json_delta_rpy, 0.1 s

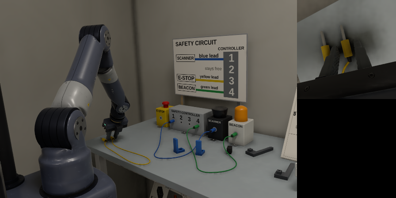R 474 365 16, 8 53 -84, 99 -16 -1, 30. Base. Camera -250 -692 462, 67 71 -21, 72 -69 -7

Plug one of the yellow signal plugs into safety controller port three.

{"arm": {"position": {"x": 0.9, "y": -0.4, "z": 0.0}, "grip": 0.00}}
